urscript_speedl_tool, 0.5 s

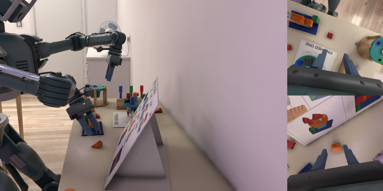R -190 406 1061, 51 84 -19, -36 0 -93, 48. L -177 272 1465, -25 97 -7, -26 0 97, 48. Base. Camera 473, 0 24 97, 100 -2 0

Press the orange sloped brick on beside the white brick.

speedl(in_tool([-0.028, 0.003, 0.083, -0.01, 0.00, 0.02]), a=5) # right
rq_move(145) # right
speedl(in_tool([0.000, 0.000, 0.000, 0.00, 0.00, 0.00]), a=5) # left
rq_move(144) # left
set_base([0.000, 0.000, 0.000])
